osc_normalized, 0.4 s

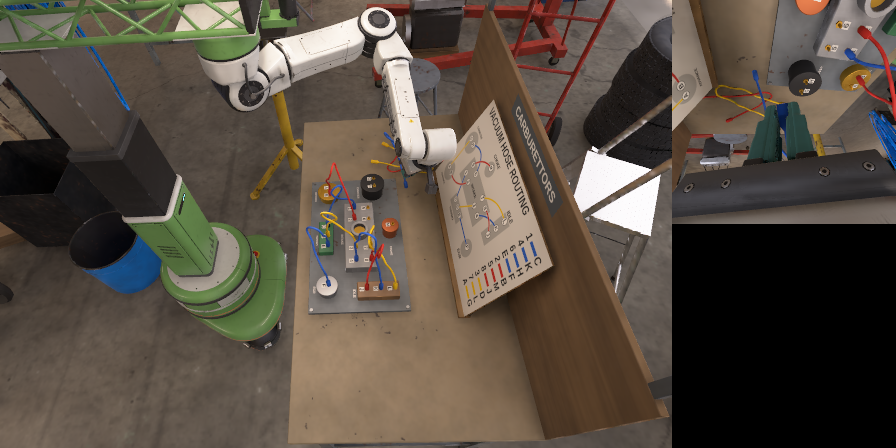R 752 -32 241, -19 40 -90, -93 -38 3, 12. Base. Camera 593 -786 1125, -5 55 -84, 100 0 -7

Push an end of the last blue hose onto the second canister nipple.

[-0.154, 0.118, -0.198, 0.300, 0.149, 0.258, 1.00, 0.000, 0.000, 0.000]
